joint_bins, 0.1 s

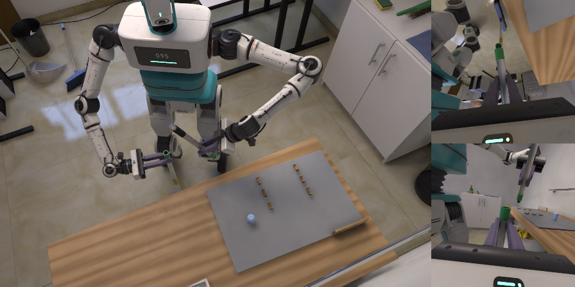R joints 36 25 -68 57 -34 79 -119, 362 9 52, -35 94 0, 94 35 0, 21. L joints 91 74 -102 119 122 -52 -53, 377 164 189, 1 -69 -73, 99 10 -9, 21. Torso joints 372. Base. Camera 985 326 1309, -49 -8 -87, -12 99 -3

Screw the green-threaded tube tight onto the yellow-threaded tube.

128 128 128 128 128 128 128 0 118 120 134 130 139 142 118 0 128 128 128 128
